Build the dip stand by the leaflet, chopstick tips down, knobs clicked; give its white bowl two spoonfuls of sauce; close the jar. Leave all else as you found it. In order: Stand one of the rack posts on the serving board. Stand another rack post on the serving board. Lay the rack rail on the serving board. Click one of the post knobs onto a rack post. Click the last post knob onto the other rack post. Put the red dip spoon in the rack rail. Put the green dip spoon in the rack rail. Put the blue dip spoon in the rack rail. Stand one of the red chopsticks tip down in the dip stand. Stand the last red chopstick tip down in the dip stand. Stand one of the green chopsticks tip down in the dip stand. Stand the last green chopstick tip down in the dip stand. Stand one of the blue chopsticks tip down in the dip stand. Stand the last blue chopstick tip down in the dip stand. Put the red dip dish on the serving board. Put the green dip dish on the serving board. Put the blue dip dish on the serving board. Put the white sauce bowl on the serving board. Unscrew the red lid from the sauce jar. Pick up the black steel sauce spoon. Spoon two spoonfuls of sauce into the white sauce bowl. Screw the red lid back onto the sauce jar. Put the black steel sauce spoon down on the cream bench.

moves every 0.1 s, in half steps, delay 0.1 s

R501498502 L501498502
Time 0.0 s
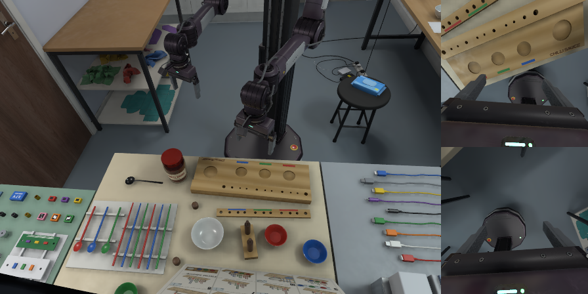C550 R454674473500600500417500556110e490621556 L518674396500600500417500556110e570617471

L498492497498502501500
L489480488496504505500
L481464474492508510500
L474448464487512513500
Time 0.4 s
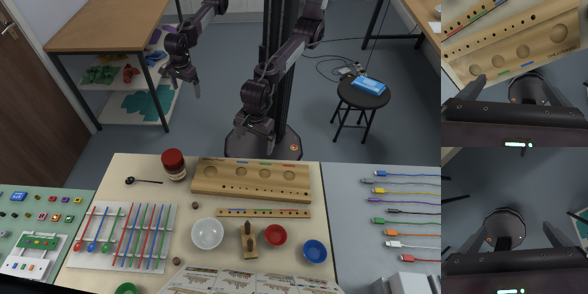C550 R454674473500600500417500556110e490621556 L517672394498600498419499558110e569617471

L471442459486514514500
L472444461488514515500
L477454469491512511500
L484468479493508507500
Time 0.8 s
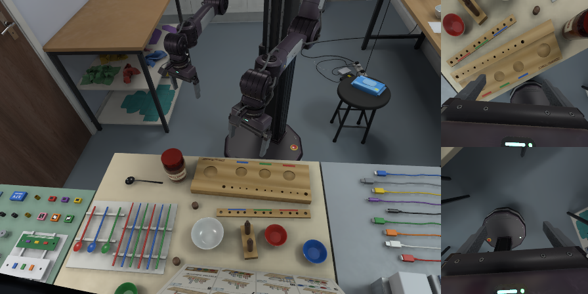C550 R454674473500600500417500556110e490621556 L510660385486599490425496566110e565616469

L491480489496504505500
hold
hold
hold
hold
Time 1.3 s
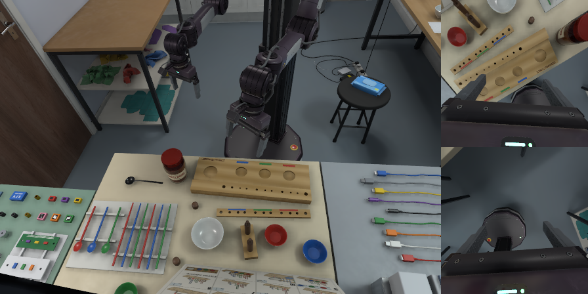C550 R454674473500600500417500556110e490621556 L509657383483598488427496569110e563615468

hold
L502498503
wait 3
B500499502
B502497507
B503494513
B505491520
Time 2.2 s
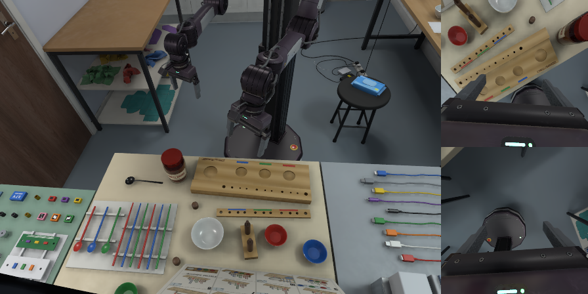C550 R455674472500600500417500556110e489621556 L510656383483598488427496568110e563615468

B507488527
B509485534
B510483540
B511481546
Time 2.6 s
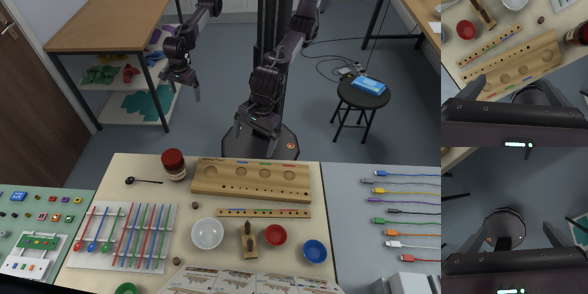C550 R454674465500600500413500549110e482621551 L516656381484598487422496562110e562615470

B513478551
B514476556
B516474561
B517472565
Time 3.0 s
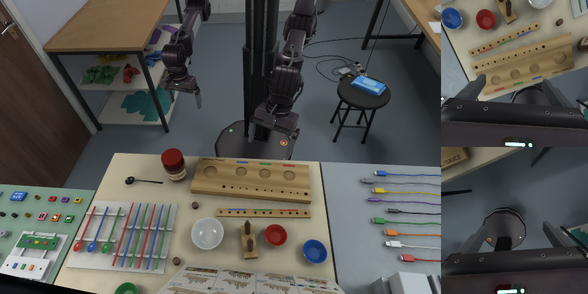C550 R455674454500600500407500537110e469621542 L527656379486598485414496551110e561615474

B518470570
B519469573
B521468576
B521467579
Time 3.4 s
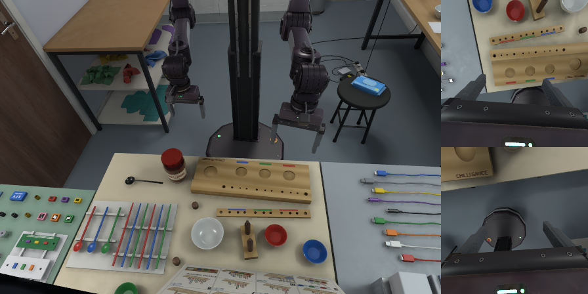C550 R459674435500600500401500514110e454621526 L547656379490598482405496530110e559615479

B521466581
B522466582
B522465583
B522465583
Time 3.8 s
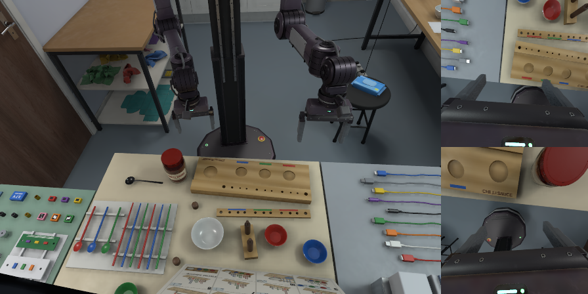C550 R469674417500600500401500489110e442621503 L568656384495598480400496505110e555615483

B522465583
B522465582
B522466581
B521467579
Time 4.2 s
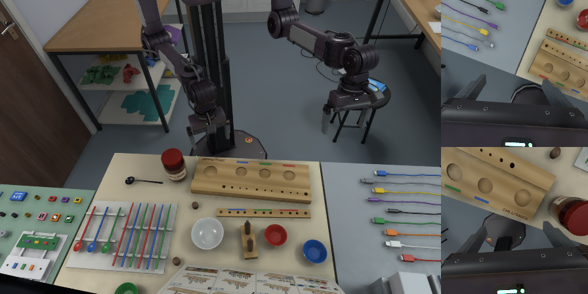C550 R481674403500600500405500468110e435621478 L585656393500598479402496483110e549615487

B520468576
B519469573
B519470570
B517472566
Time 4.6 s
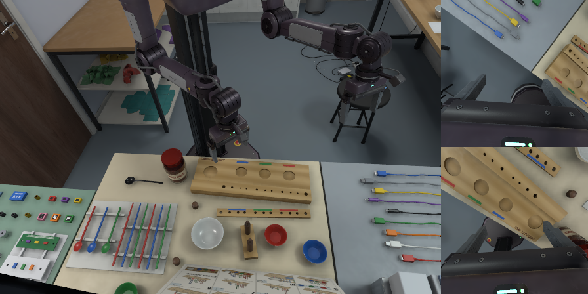C550 R500674390500600500417500444110e435621453 L603656408505598480410496457110e544615489

B516474562
B515476557
B513478551
B511480546
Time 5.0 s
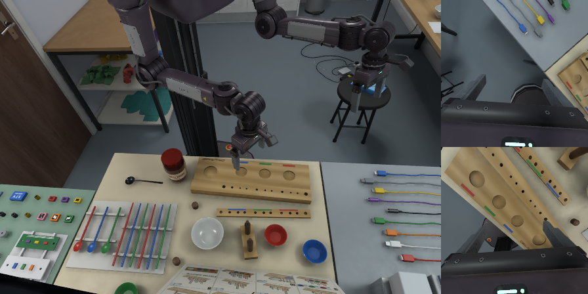C550 R515674384500600500430500429110e439621434 L613656421509598481419496441110e539615490

B510483540
B509486534
B507488527
B505491521
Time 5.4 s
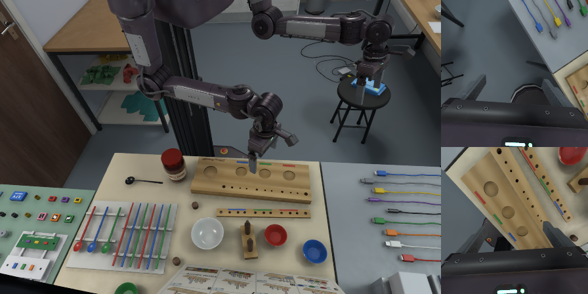C550 R525674382500600500439500421110e444621422 L617656431511598483428496431110e536615490

B503494514
B502497508
hold
hold
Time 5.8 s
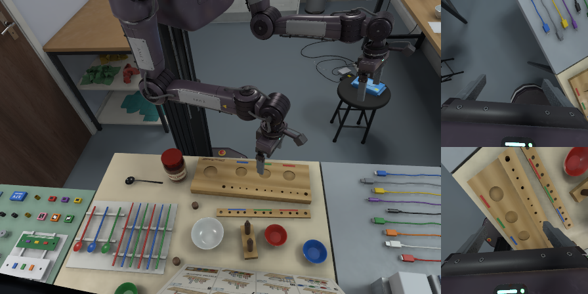C550 R529674381500600500443500418110e446621417 L619656435512598483431496428110e535615489

hold
hold
hold
R492500491496504498460
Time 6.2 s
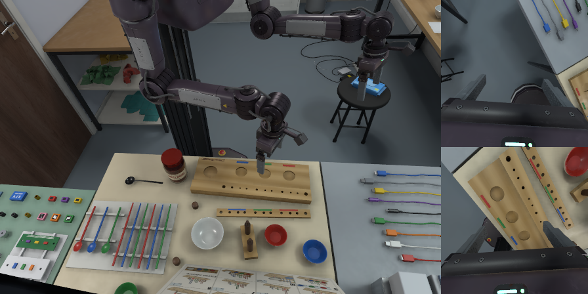C550 R529674381500600500443500418110e446621417 L619656435512598483431496428110e535615489

R487502480491510494460
R479504468485518488460
R472506458481522486500
R469506453478524486500
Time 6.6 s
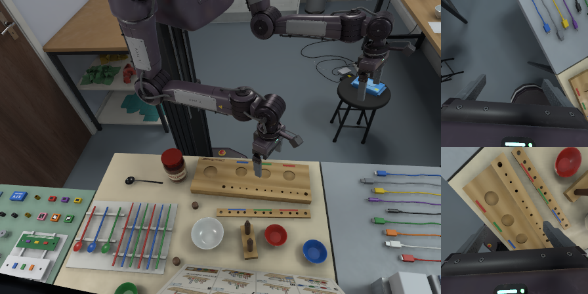C550 R527675377504600494437498423110e441620416 L619656435512598483431496428110e535615489

R470506451478526486460
R470506451478526486460
R470506451478526486472
R470506451477526484500
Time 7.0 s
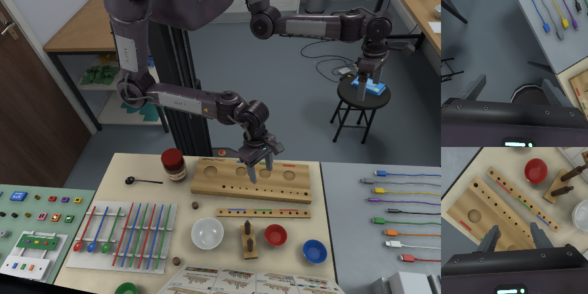C550 R521676366512596476423494437054e430618412 L619656435512598483431496428110e535615489

R468506452477526484500
R466504453477526487500
R468504452477526487500
R468504452478526486500
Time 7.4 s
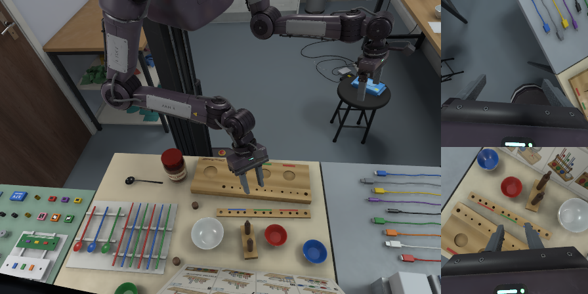C550 R514678355516589458411494455040e422615406 L619656435512598483431496428110e535615489

R466506453478524486500
R472510454480522487500
R478516457484518491500
R491520465491510494500
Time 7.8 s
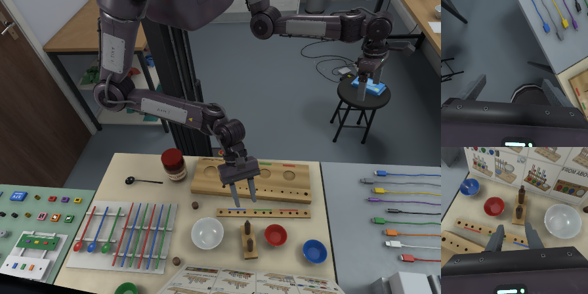C550 R507680344515579441404498473040e419613404 L619656435512598483431496428110e535615489

R499522477
R502514489
hold
hold
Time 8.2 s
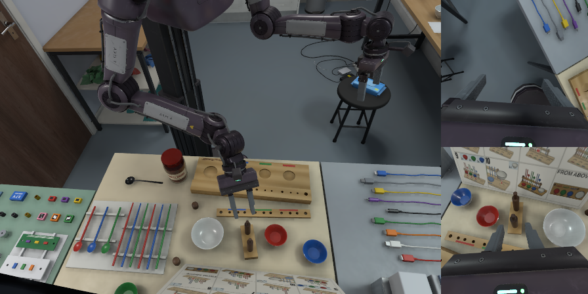C550 R507684338515577438403500477040e421614404 L619656435512598483431496428110e535615489

hold
hold
hold
R497496502
hold
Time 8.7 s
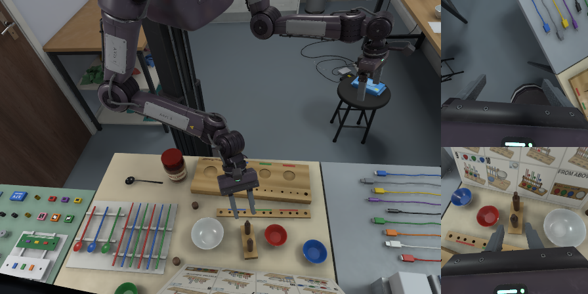C550 R507684338515577438403500477040e421614404 L619656435512598483431496428110e535615489

hold
hold
R503514491
R506530479
R507538471
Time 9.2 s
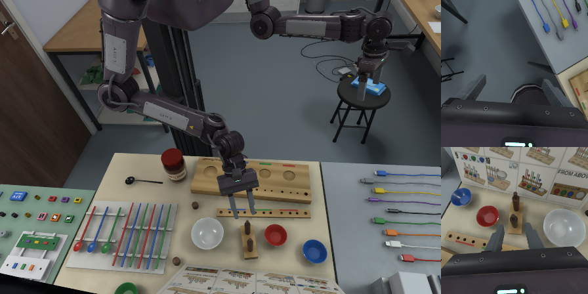C550 R507685337515577438403500477040e422614404 L619656435512598483431496428110e535615489

R507538471
R506528477499502498500
R503518486
R499508496500500500500
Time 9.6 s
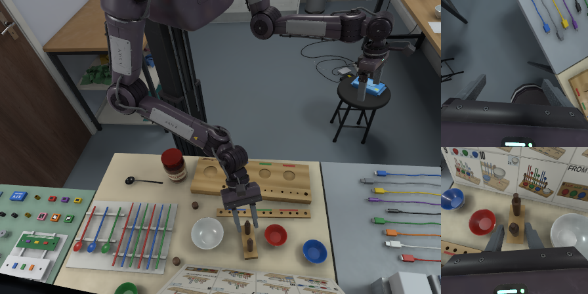C550 R508693331514576437403500478040e428616403 L619656435512598483431496428110e535615489

hold
R498498501
R498498501500500500460
hold
hold
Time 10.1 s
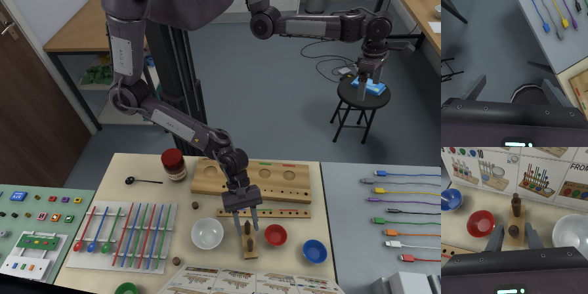C550 R508694330514577437403500478040e429617403 L619656435512598483431496428110e535615489

hold
hold
hold
hold
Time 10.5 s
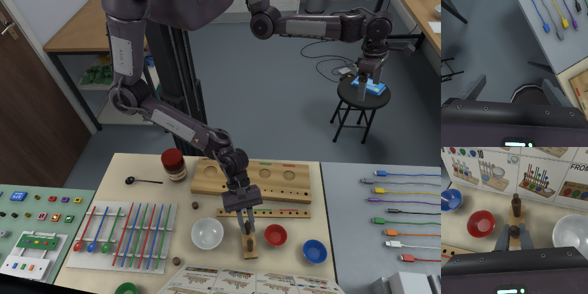C550 R509694330514577437402500478017e429617403 L619656435512598483431496428110e535615489

hold
R498478501
R505458504500498500500
R529456519500488500500e494496487
R558466536500478500500e506498484
